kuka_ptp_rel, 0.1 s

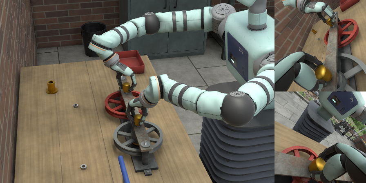R joints 86 38 -65 63 164 -128 -58, 517 -109 120, 0 0 -100, -87 50 0, 24, tips 13 21 104, 18 59 106, 4 57 105. L joints 90 65 -82 111 92 -51 37, 516 113 116, -2 1 -100, -68 74 2, 20, tips 5 -24 103, 20 -58 105, 3 -55 104. Torso joints 217. Base. Camera 760 1247 970, -18 -83 -53, -98 21 0

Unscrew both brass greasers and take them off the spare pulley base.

R: GRIP(9.4)
R: SET_thumb({thumb_x 0.3, thumb_y 2.8, thumb_z -1.9})
R: SET_index({index_x 0.1, index_y -2.4, index_z -1.1})
R: SET_middle({middle_x -0.1, middle_y -1.1, middle_z -0.2})
L: PTP_REL {A1 1.47, A2 -1.78, A3 -1.18, A4 2.06, A5 -4.06, A6 -8.79, A7 19.54}
L: GRIP(7.1)
L: SET_thumb({thumb_x -1.9, thumb_y 5.1, thumb_z 1.5})
L: SET_index({index_x -0.3, index_y -3.1, index_z 0.4})
L: SET_middle({middle_x -0.1, middle_y -2.1, middle_z 0.9})
